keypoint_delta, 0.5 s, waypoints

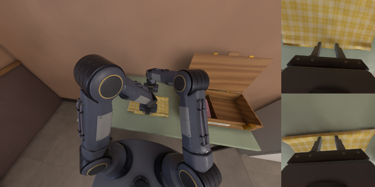R 76 630 473, 0 100 -5, 99 -1 -16, 44. L 51 629 321, 3 99 16, 99 0 -16, 45. Base. Camera 651, 0 79 62, 100 0 0

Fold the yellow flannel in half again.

R500504500496500501505500500 L501503503 B500500500
